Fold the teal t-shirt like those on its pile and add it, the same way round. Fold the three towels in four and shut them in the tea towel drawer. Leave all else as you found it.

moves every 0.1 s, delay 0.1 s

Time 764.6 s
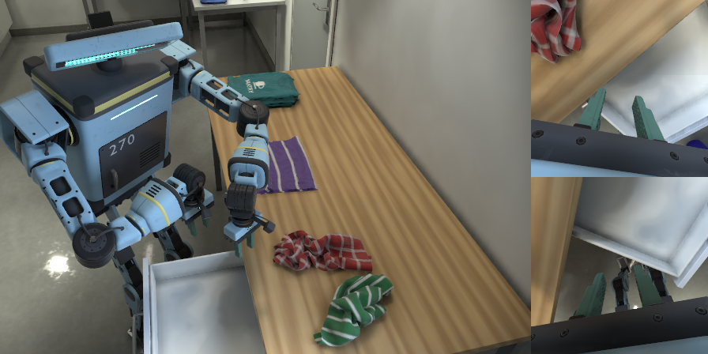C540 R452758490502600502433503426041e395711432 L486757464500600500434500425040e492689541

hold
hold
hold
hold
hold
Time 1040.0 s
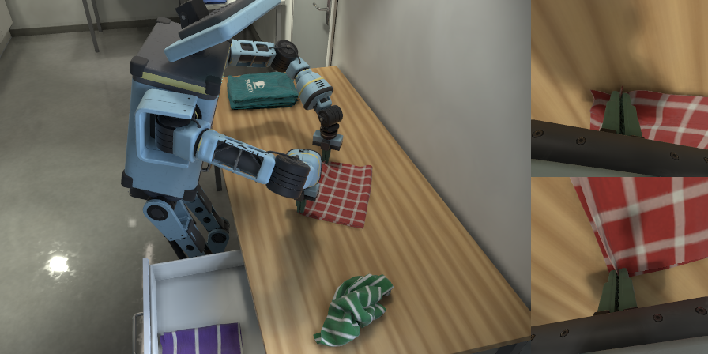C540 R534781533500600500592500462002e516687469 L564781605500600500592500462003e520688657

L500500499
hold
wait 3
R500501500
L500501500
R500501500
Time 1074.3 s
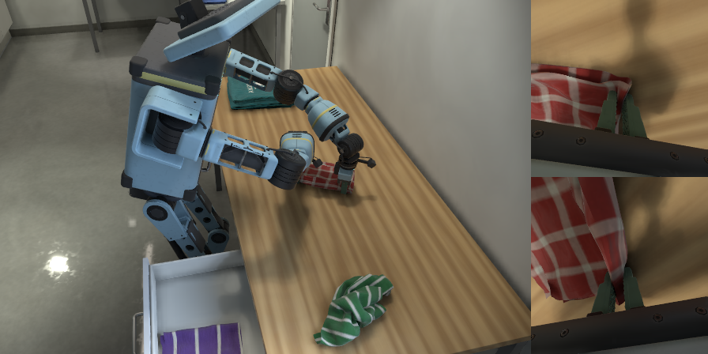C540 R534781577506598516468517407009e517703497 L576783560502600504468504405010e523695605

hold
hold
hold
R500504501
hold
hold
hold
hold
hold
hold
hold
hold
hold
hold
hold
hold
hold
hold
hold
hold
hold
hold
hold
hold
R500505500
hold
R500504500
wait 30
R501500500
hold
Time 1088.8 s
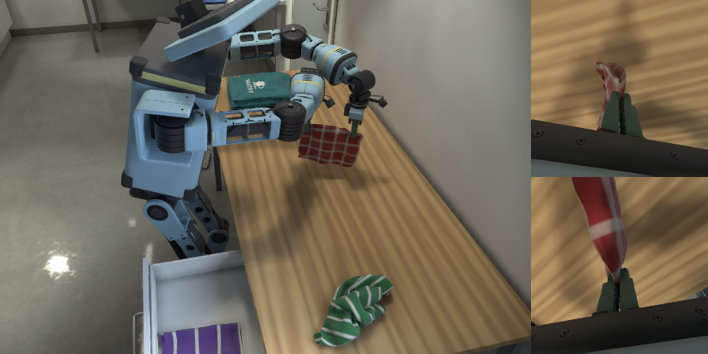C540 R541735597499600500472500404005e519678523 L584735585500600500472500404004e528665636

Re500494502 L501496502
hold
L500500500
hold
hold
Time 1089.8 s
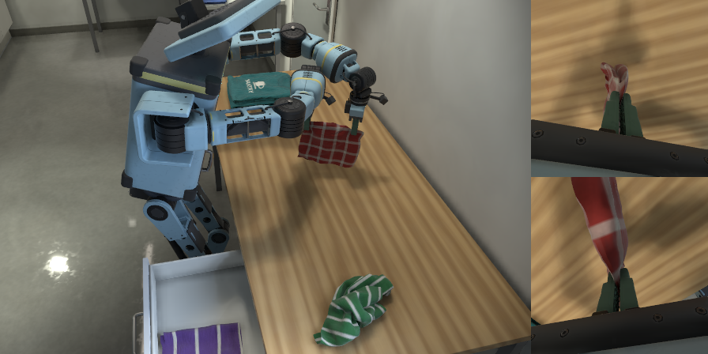C540 R542734597499600500473500404005e519676524 L584733586500600500472500404004e528664637

hold
hold
hold
hold
hold
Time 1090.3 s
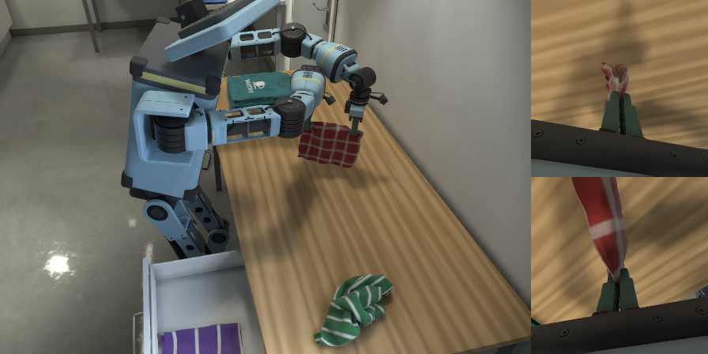C540 R542734597499600500473500404005e519676524 L584733586500600500472500404004e528664637

hold
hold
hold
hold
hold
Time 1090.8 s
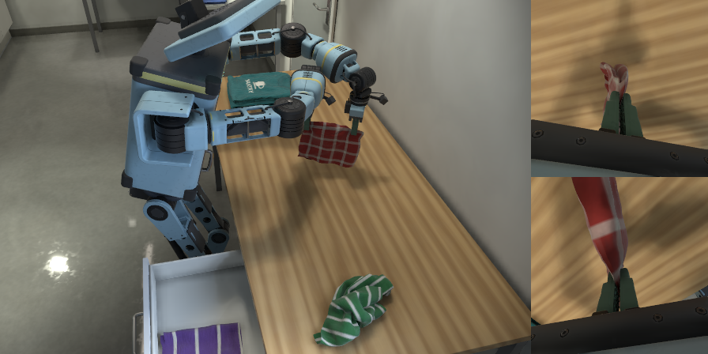C540 R542734597499600500473500404005e519676524 L584733586500600500472500404004e528664637

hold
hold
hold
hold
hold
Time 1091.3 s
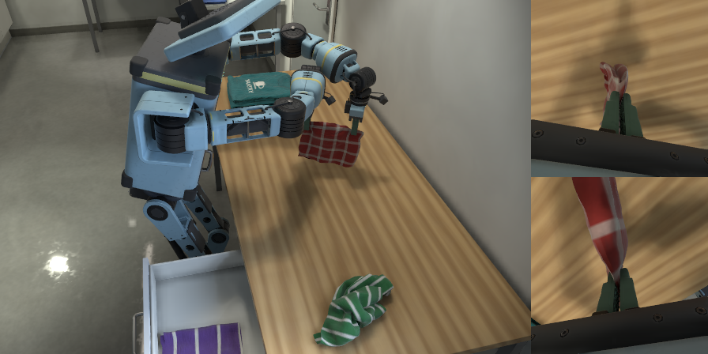C540 R542734597499600500473500404005e519676524 L584733586500600500472500404004e528664637

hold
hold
R500499498500498500500 L500499500500498500500
R501498496500496500500 L500498501500496500500
R501496493500494500500 L499497502500494500500
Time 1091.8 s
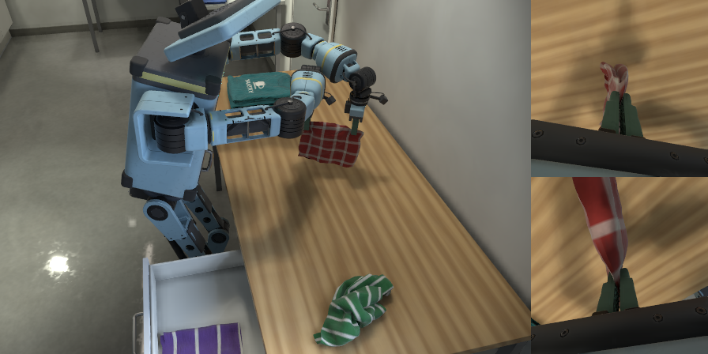C540 R542734597499600500475500403005e519676524 L584733586500600500474500403004e528664637

R501496491500493500500 L499496502500492500500
R502495489500491500500 L499495503500490500500
R503493486500488500500 L499494503500489500500e498492503
R503492484500486500500 L499492504500487500500
R503491482500485500500 L499491504500485500500
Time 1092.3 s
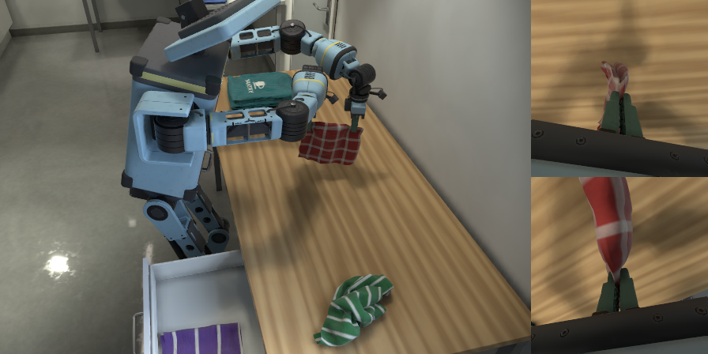C540 R542731591500600500492500400005e521675518 L584731587500600500491500400004e527662638

R503491481499484500500 L499492504500484500500
R503491481499484500500 L499492505500484500500
R503491482500484500500 L498491505500484500500
R503491482500484500500 L498491505500484500500
R503491481500484500500 L499491504500484500500
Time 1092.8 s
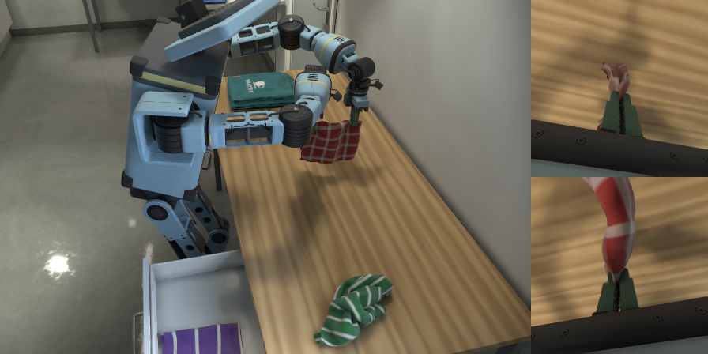C540 R544726581500600500521500402005e523673508 L583726589500600500521500402004e526658640

R503491481500484500500 L499491504499484500500
R504491481500484500500 L498492504499484500500
R504492483500484500500e501492484 L497492504500484500500
R505493484500484500500 L496493503500484500500
R507494485499484500500 L495494502500484500500
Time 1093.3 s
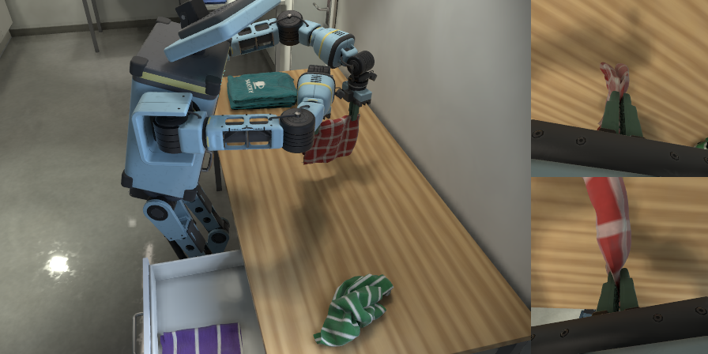C540 R545721571500600501549500413005e523670498 L582721592500600500549500413004e525655643

R509495486499484500500 L494496502500484501500
R510496487500484500500 L492497501500484501500
R510497487500484500500 L491498500500484500500
R510498487500484500500 L491497499500484500500e496491505
R511498488500484500500 L491497500500485500500
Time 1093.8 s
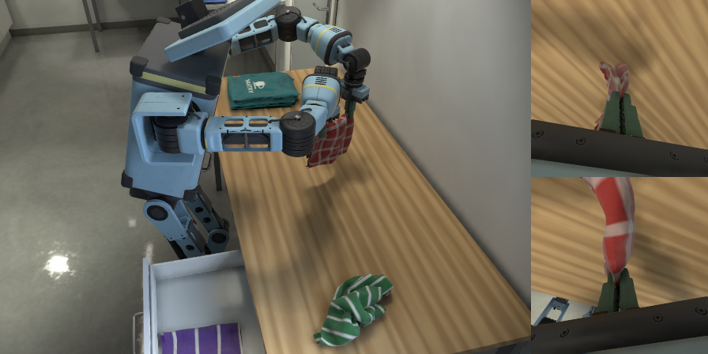C540 R550719564500600500573500431005e523669492 L578719592500600500573500432004e524653646

R511498489500484500500 L490497500500485500500
R512498489500484500500 L490498500500484500500
R512498488499484500500 L491498499500484500500
R511498488499484500500 L491498499500484500500
R511497488500484499500 L490498499500484500500
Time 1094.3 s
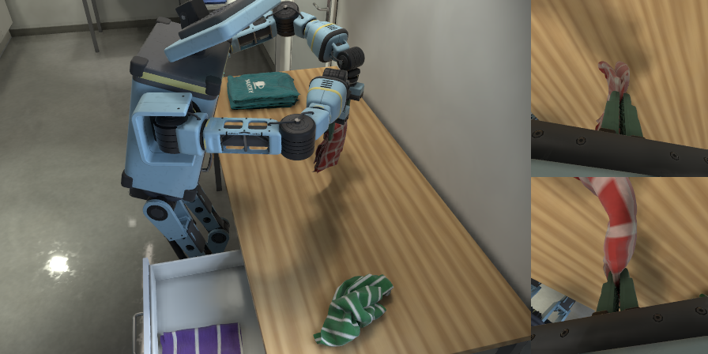C540 R556718557499600500590500456005e523669488 L573718592500600500590500456004e522649649

R511497488500484499500 L490498500500484501500
R511498489500484500500 L491498500500484501500
R510498490500485500500e499496496 L492498500500486500500
R509499491500487500500 L492498500500488500500
R507498492500490500500 L493498499500490500500
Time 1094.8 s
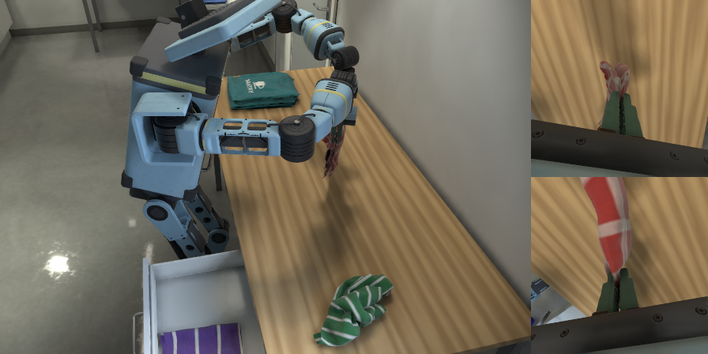C540 R562717551500600500599500483005e522668485 L568717592500600500598500483004e521646651

R505500494500492500500 L495500499500491500500
R505499495500493500500 L497499500500493500500
R504499497500495500500 L498499500500495500500
L498500500
hold
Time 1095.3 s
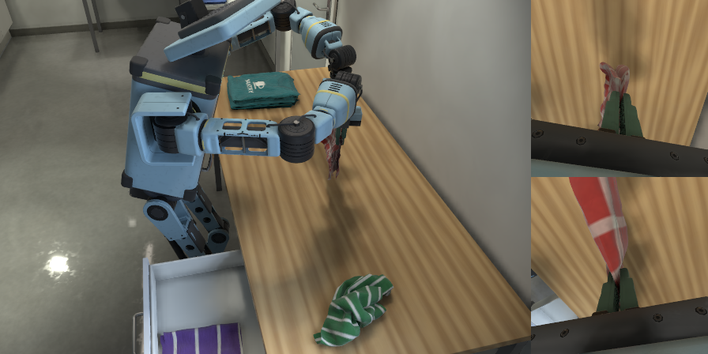C540 R564716548500600500600500495005e522668484 L566716592500600500600500496004e520645652

hold
hold
hold
hold
hold
hold
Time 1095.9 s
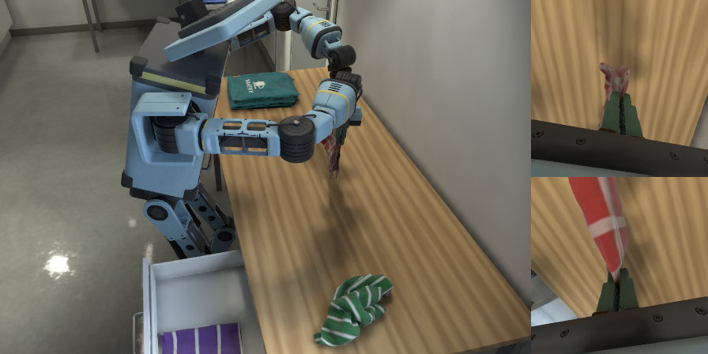C540 R564716548500600500600500495005e522668484 L566716592500600500600500496004e520645652

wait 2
B497499492
B490497476
B481496458
B475495446
B473494440
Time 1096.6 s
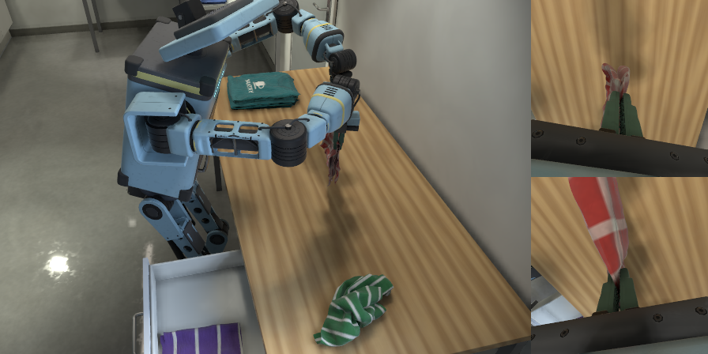C540 R560717539500600500599500489005e513668478 L564717583500600500599500489004e521645646

B474494441
B478495450
B485497465
B493499484
B499500493
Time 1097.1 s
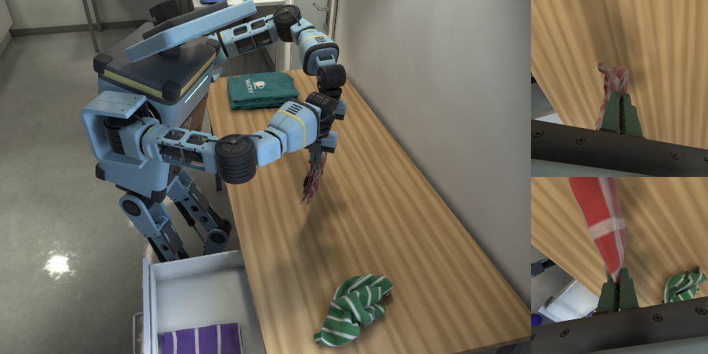C540 R539716514500600501595500470005e483668463 L552716556500600501596500470004e523645626

B501500490
R501501499 B501499480
B500498469
B499498460
B498498452
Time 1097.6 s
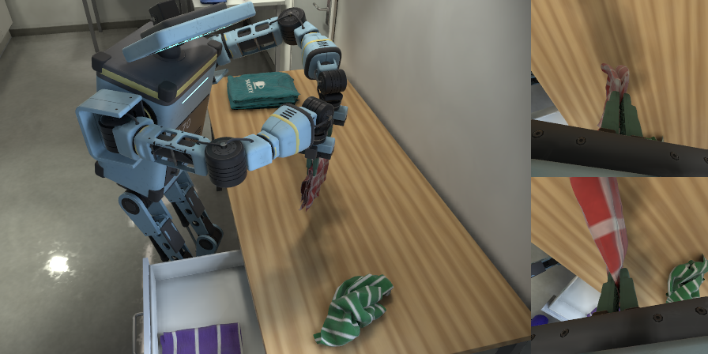C540 R536716506500600500593500464005e476668458 L552717548500600500593500465004e527645619

B498498445
B498498438
B498498432
B498497427
B498497424
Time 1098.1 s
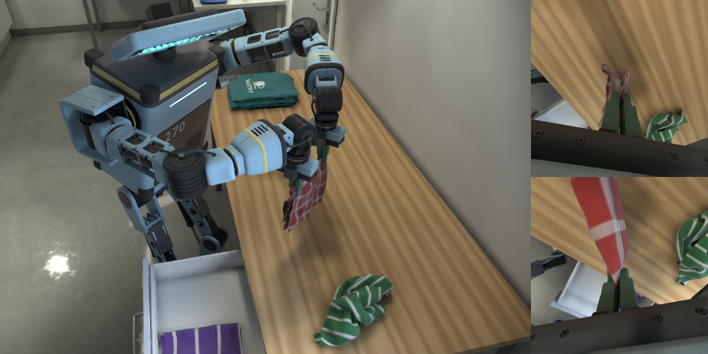C540 R521716482500600500584500445005e452668448 L545717519500600500584500445004e536645594

B498497420
B498497419
B498497418
B498497419
B498497420
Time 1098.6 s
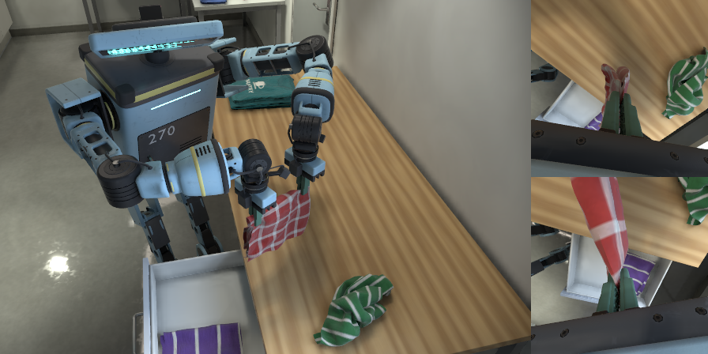C540 R492716454500600500564500423005e416668442 L526717482500600500564500423004e539645556

B498498422
B498498426
B499498430
B499497436
B499498442
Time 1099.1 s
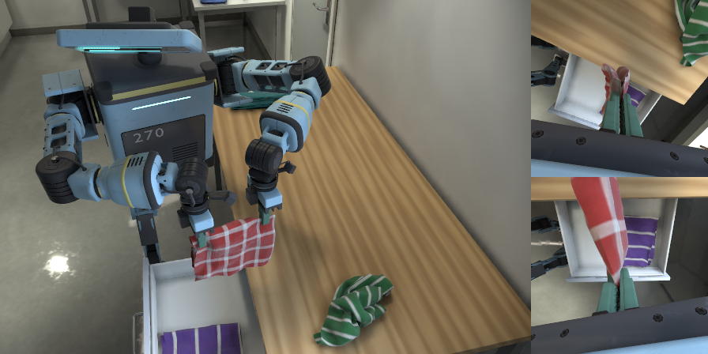C540 R457716437500600500539500408005e381668446 L498716454500600500540500408004e532645521

B499498449
B499498457
B499499466
B499499475
B499499484
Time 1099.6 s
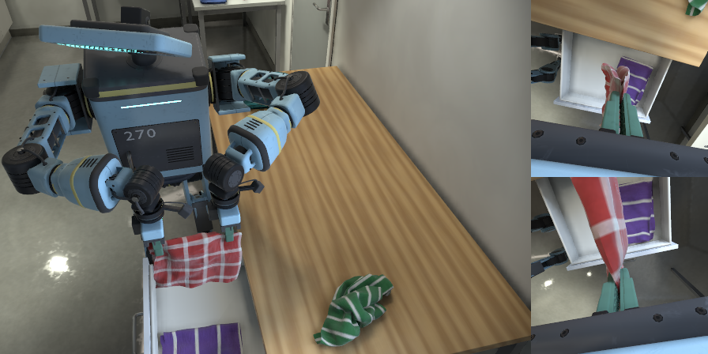C540 R433716431500600500522500402005e360668454 L476716440501600500522500403004e522645501

B500500493
hold
hold
hold
hold
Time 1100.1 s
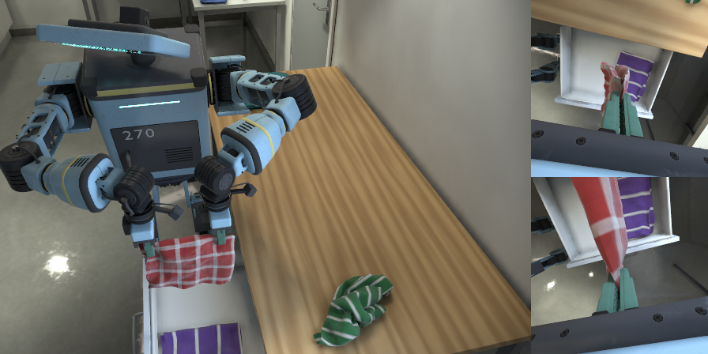C540 R430716430500600500519500402005e357668456 L473717439500600500520500402004e520645498

hold
hold
hold
hold
R499502503 L499502503
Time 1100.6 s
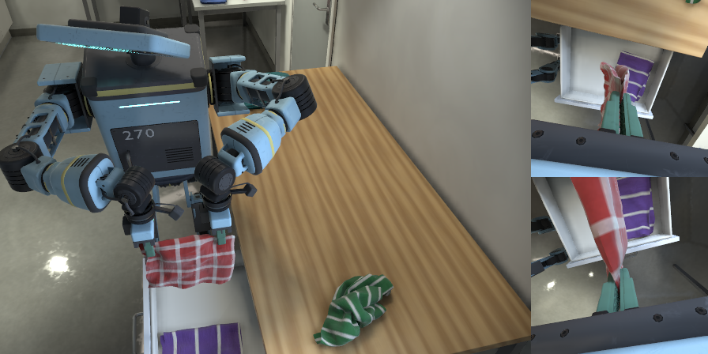C540 R430716430500600500519500402005e357668456 L473717439500600500520500402004e520645498

R499504506 L499503506
R498506509 L499505509
R498506511 L498507511
R497509514 L497510515
R497511517500500500500 L497511518
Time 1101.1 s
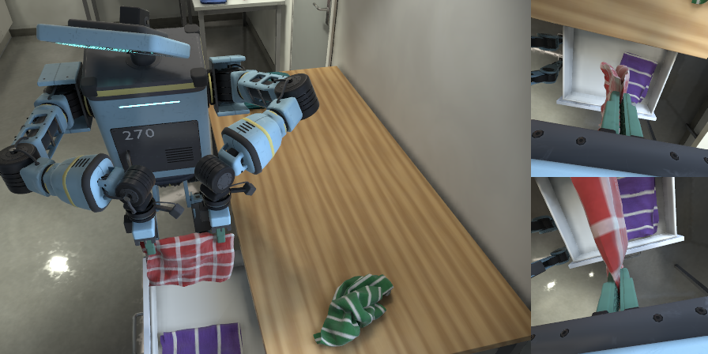C540 R429719435500600500519500402005e355669456 L472719443500600500519500402004e522645499

R496513521 L496513521500499500500
R495514523500499500500 L495514523
R495515524 L495515524
R496515524 L495515525
R496515523e494506500 L495516525e506501505
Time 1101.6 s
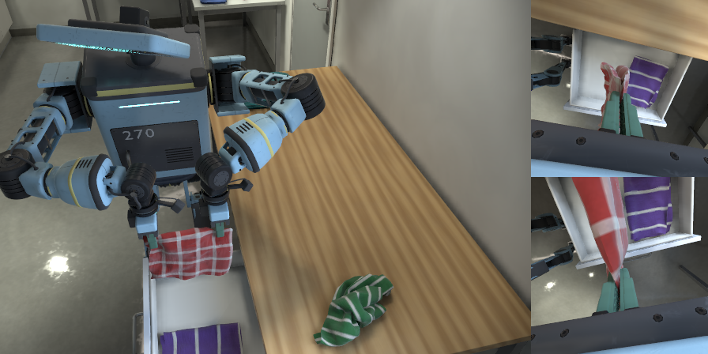C540 R427727446500600500520500402005e351674456 L470727455500600500520500402004e526646502

R495515523e494505500 L495516524e504501504
R495517522 L496517522500499500500e503503502
R496519521501499500500 L496518521
R496521519 L496521519
R496522517 L496523517
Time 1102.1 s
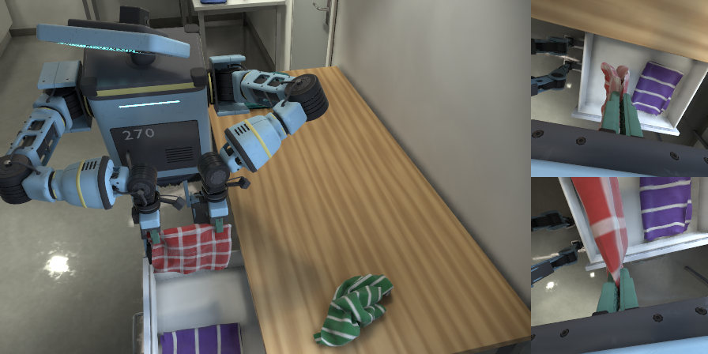C540 R425736458500600500521500402005e348678456 L468736468500600500521500402004e529648503

R496524515 L496524515
R496525514 L497525514
R497525514 L497525514
R497525514 L497525514
R497526514 L497526514e496513494
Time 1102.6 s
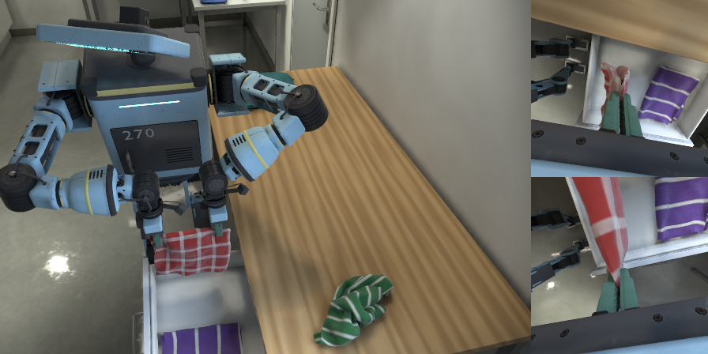C540 R423749466500600500521500402005e347686457 L466749476500600500521500402004e529655501

R496526513 L497526512e499519495
R496526513 L497526512e502527498
R497526512 L497527512e501527498
R499525510 L498526509e498521497
R498528508 L498528508e499526498
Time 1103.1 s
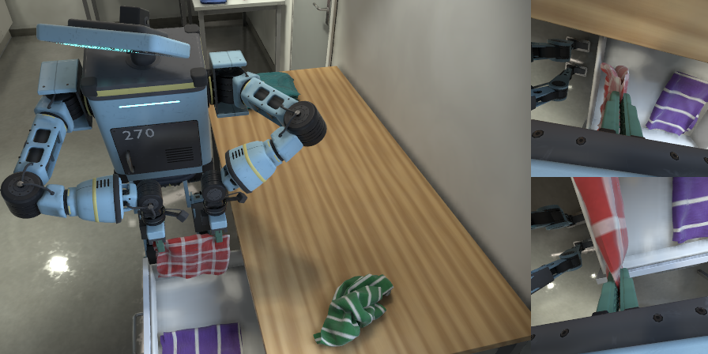C540 R422762473500600500521500402005e347694459 L465762482500600500521500402004e529666499

R499527504 L499527504e501529501
R500525499 L501525499501500500500e499525501
R502523493501500500500 L502523493502500500500e496517499
R502522488503500501500 L503521487503500501500e494512497
R503520484504500501500 L504520483504500502500e493510495
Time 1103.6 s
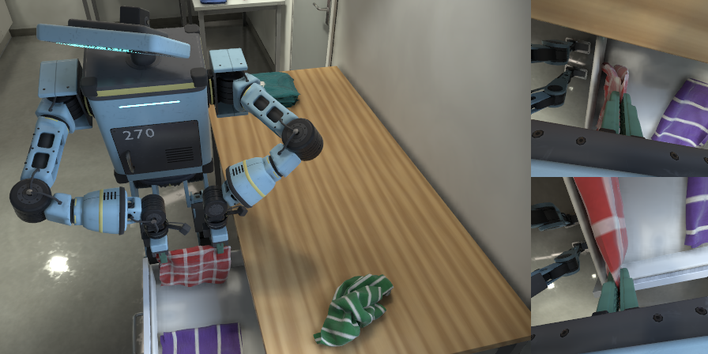C540 R422777473500600502521502402005e348701462 L465777482500600502521502402004e528678499

R504519481505500501500 L505519482504500502500
R505518480505500501500 L505518480504500501500
R505518480504501501500 L505518479504500501500
R505520481504501501500 L505520480505500501500
R505521481504500501500 L505520481504500501500
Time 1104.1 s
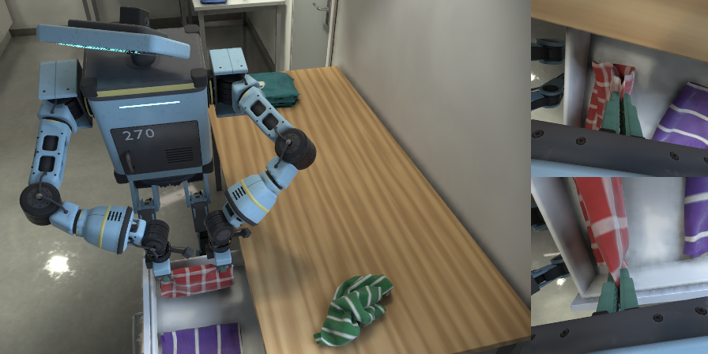C540 R424788463498599511521511403005e353706463 L467788472498599511521511403004e523685496

R505521481504500501500 L505520482504500501500
R504521482504500501500 L504521482504500501500
R504522483504500501500 L504522482504500501500
R504522484503500501500 L504522483503500501500
R504521485503500501500 L504520485503500501500
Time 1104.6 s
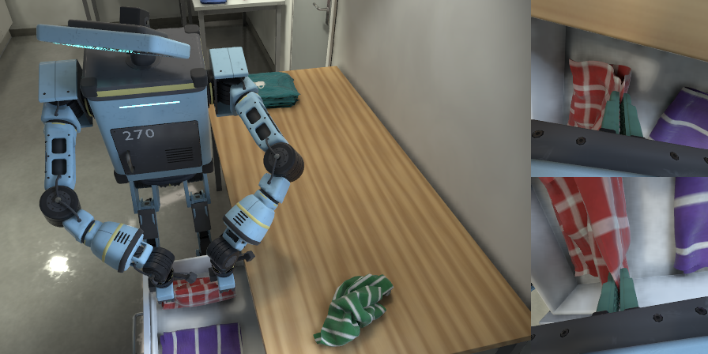C540 R426798454496598518521519404005e362712467 L469798463496598518521519404004e515695494

R503518487502500501500 L503518488502501501500
R502515490502500501500 L502515490502500501500
R501513492 L502512492
R501510494501500500500 L502509494501500500500
R501507496 L501507495
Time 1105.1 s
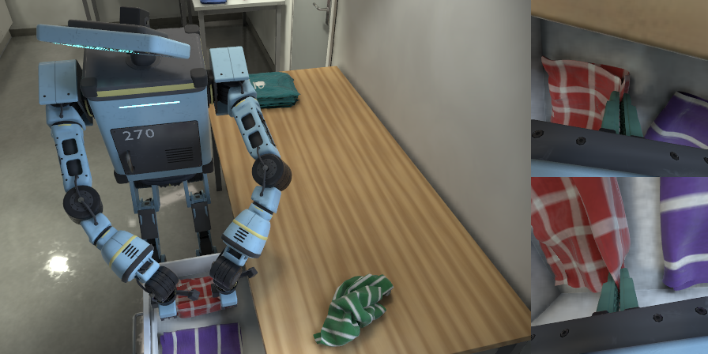C540 R427808447495597523521523405005e375716473 L470808456495597523521524405004e507704493

L500504498
R500501499
hold
hold
hold
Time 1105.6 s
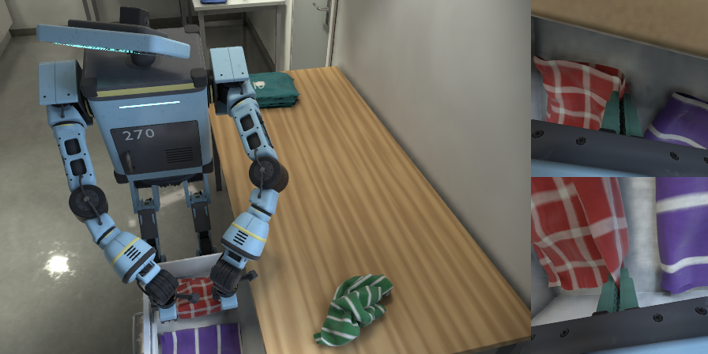C540 R428809446495597523521523405005e378717475 L471809456495597523521524405004e505706493

R500500500501500501500
R500500500501500501514 L500500499500500500515
R501500498 L501501497
R501501496500501500522 L502501495500500500522
R502500494 L502500493
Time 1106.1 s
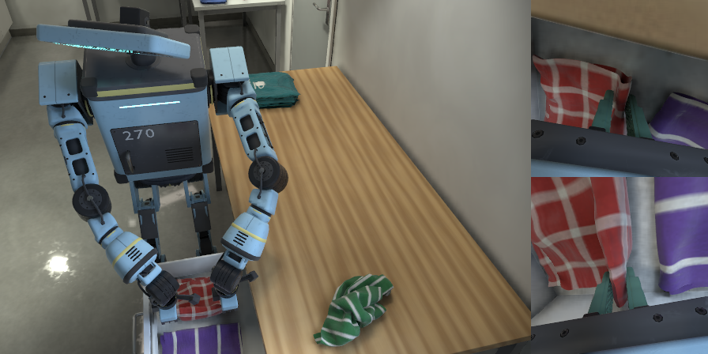C540 R428809445495597524520524405026e380717475 L471809455495597523521524405026e504706493

R502500493500500500516 L501500493500500501515
R502499493e525495512 L501499494
R501499495e526495514 L502499494
R501498496e517497509
R500500499e503501501 L500500499
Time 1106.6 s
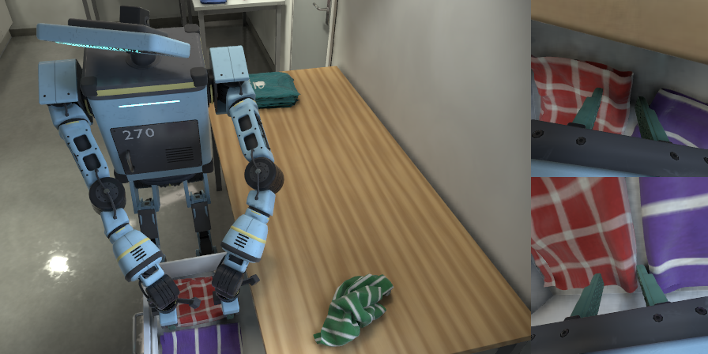C540 R429809442495597524520524405049e390715480 L472809451494597523521524405048e501707493

R501494497e482499486 L500493498499500499500
R501486496498500500500e470495477 L501486496
R500483496498500500500e471492479 L501483497498500499500
R501483497498500499500e479492485 L501483497
R501480497497500499500e478490484 L501480498497500499500
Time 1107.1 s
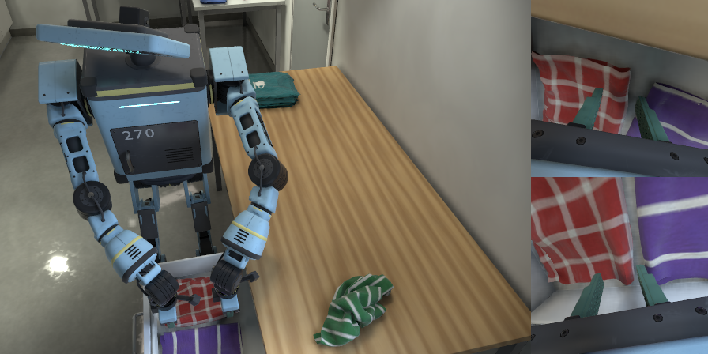C540 R429803441495597522520522405049e382713474 L472803450496598521521522405048e504703492

R502470496495500499500e472483480 L502471496495500499500
R501464496494500498500e471480479 L502464496494500499500
R500463497494500498500e473479482 L501462497494500498500
R500463498494500498500e478478485 L500462498494500498500
R501463499495500499500 L500463499495500499500
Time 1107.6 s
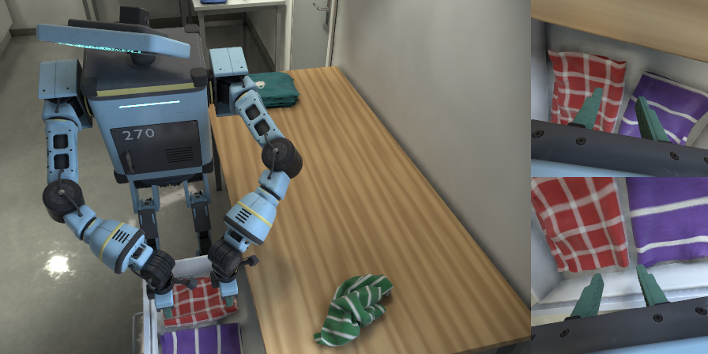C540 R429786439497599511521512403049e368704465 L472786448498599511521511403048e514690492

R501462499496500499500 L500463499496500499500
R501463500496500499500 L500463500496500499500e512472503
R500462499496500499500 L500462500496500499500e511471504
R500462499496500499500 L500462500496500499500
R500470499497500499500 L500471500497500499500
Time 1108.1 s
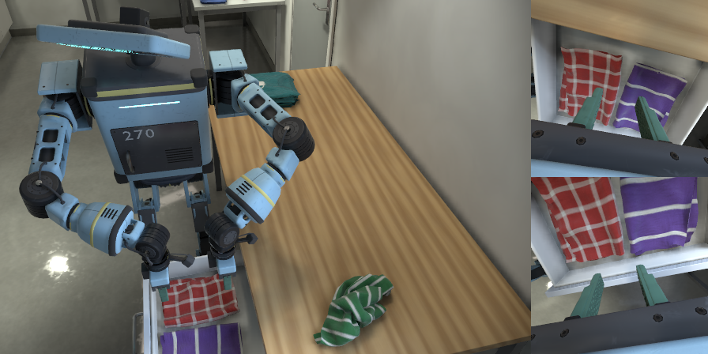C540 R429766438499600502521503402049e359693459 L473766448500600502521502402048e521675493

R500487501 L500487501
L500498500500500500500
L500500499
hold
hold
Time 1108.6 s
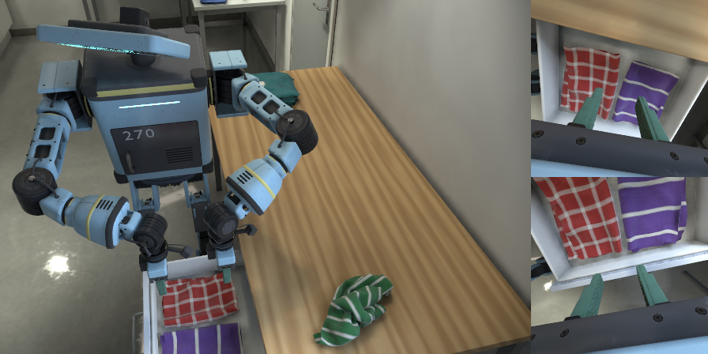C540 R429760438499600501521501402049e357689458 L473760447500600500521500402048e523670495

L504497501500501500500
L508494502500502500500
L512489503500503500500
L515486504500505500500
L520482505500506500500
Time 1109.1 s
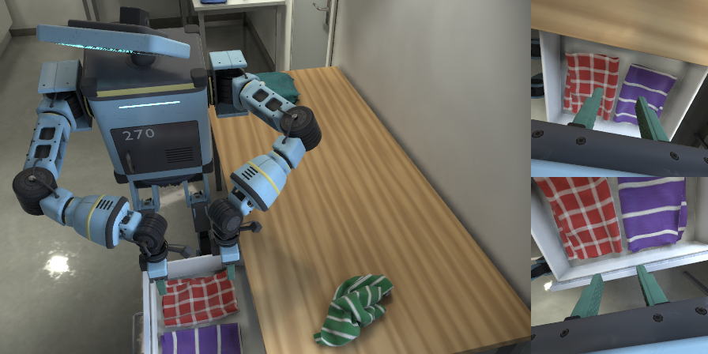C540 R429760438500600501521501402049e357689458 L477757448500600500517500402048e526668497

L524479507500507500500
L528475508500508500500
L532474509501510500500
L535474509501510500500e520485526
L536476510500511500500
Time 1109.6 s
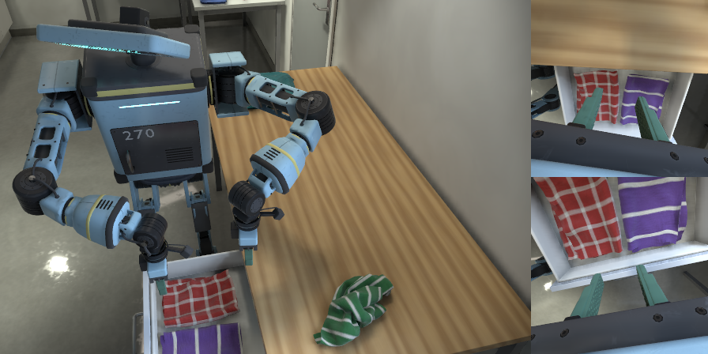C540 R429760439500600501521501402049e357689458 L491744452500600500502500400048e536662507

L538479510499512499500
L540483510500513497500
L541486510500514497500
L542488510499515497500
L543489510499515496500e513498527
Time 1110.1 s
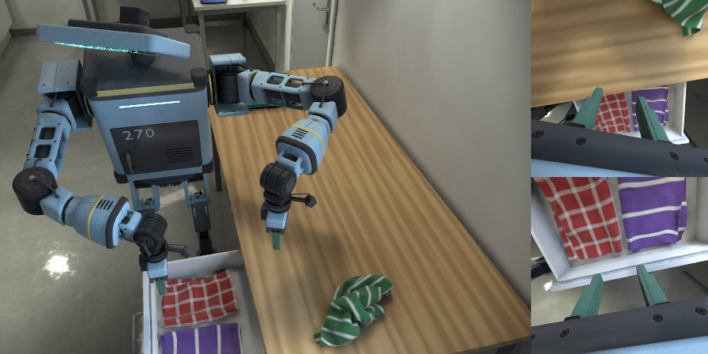C540 R429760438500600501521501402049e357689458 L513734456503600498478499402048e546658521

L543489510499515496500e511497526
L543489510499514497500
L543490511499514497500
L539491509499513497500
L534492508499512497500
